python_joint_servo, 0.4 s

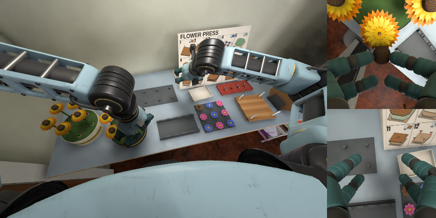R joints 80 56 -76 129 -123 87 -18, 487 -171 182, 55 -1 -84, -2 -100 0, 58, tips 19 -37 131, 19 37 131, -19 37 131, -19 -37 131. L joints 120 31 -104 138 -71 73 58, 263 61 171, 0 0 -100, 73 -68 0, 17, tips 19 17 109, 19 -17 109, -19 -12 106, -19 12 106. Torso joints 665. Base. Camera 120 -10 549, 50 -7 -86, -14 -99 0
right.servo_j([1.392, 0.973, -1.334, 2.249, -2.150, 1.524, -0.315])
right.gripper.move(0.058)
right.move_thumb(0.019, -0.037, 0.131)
right.move_index(0.019, 0.037, 0.131)
right.move_middle(-0.019, 0.037, 0.131)
right.move_ring(-0.019, -0.037, 0.131)
left.servo_j([2.091, 0.548, -1.816, 2.412, -1.241, 1.277, 1.013])
left.gripper.move(0.017)
left.move_thumb(0.019, 0.017, 0.109)
left.move_index(0.019, -0.017, 0.109)
left.move_middle(-0.019, -0.012, 0.106)
left.move_ring(-0.019, 0.012, 0.106)
torso.move(0.665)
base.move(0.000, 0.000, 0.000)

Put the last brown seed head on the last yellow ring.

right.move_thumb(0.019, -0.037, 0.132)
right.move_index(0.019, 0.037, 0.132)
right.move_middle(-0.019, 0.037, 0.132)
right.move_ring(-0.019, -0.037, 0.132)
left.servo_j([2.089, 0.595, -1.834, 2.416, -1.251, 1.288, 0.980])
left.gripper.move(0.003)
left.move_thumb(0.019, 0.013, 0.107)
left.move_index(0.019, -0.010, 0.105)
left.move_ring(-0.019, 0.013, 0.106)
